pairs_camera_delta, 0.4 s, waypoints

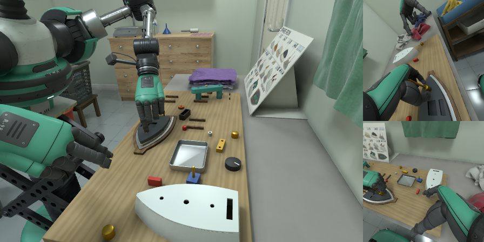R -183 52 362, -1 42 91, 97 23 -10, 96, tips 15 -9 124, 24 102 126, 7 103 125, -10 40 66, -21 39 60. L -100 9 602, 3 89 46, -10 -46 88, 12, tips 16 -28 124, 15 -67 126, 6 -43 74, -10 -40 66, -21 -40 59. Base. Camera 364, -4 -88 -48

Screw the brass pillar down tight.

R: position x=+0 y=+0 z=+0 thumb thumb_x=+0 thumb_y=+0 thumb_z=+0 index index_x=+0 index_y=+2 index_z=+0 middle middle_x=+0 middle_y=+0 middle_z=+0 ring ring_x=+0 ring_y=+0 ring_z=+0 little little_x=+0 little_y=+0 little_z=+0 | L: position x=-2 y=-1 z=+1 rotation rx=-0.9 ry=-26.9 rz=-14.8 grip=-1 thumb thumb_x=+0 thumb_y=+0 thumb_z=+0 index index_x=-1 index_y=+0 index_z=-1 middle middle_x=+0 middle_y=+0 middle_z=-1 little little_x=+0 little_y=+1 little_z=+1 | base forward=+0 left=+0 turn_left=+0.0
